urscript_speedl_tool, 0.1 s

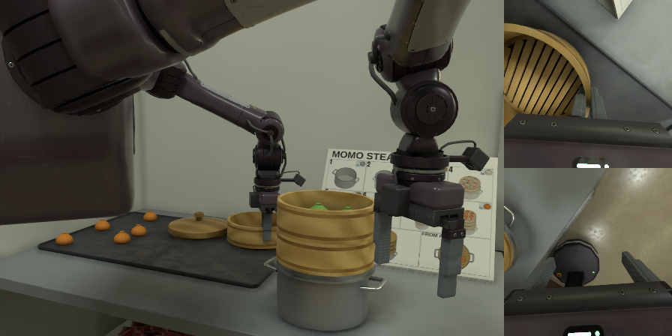R 211 217 574, 0 100 0, 38 0 -93, 110. L 42 351 1159, 0 100 0, 15 0 -99, 6. Base. Camera 400, 0 15 99, 100 -1 0

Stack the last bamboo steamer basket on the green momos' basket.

speedl(in_tool([0.003, -0.003, 0.001, 0.00, 0.00, 0.00]), a=5) # right
rq_move(0) # right
speedl(in_tool([0.000, 0.034, -0.109, 0.00, 0.00, 0.00]), a=5) # left
rq_move(255) # left
set_base([0.000, 0.000, 0.00])
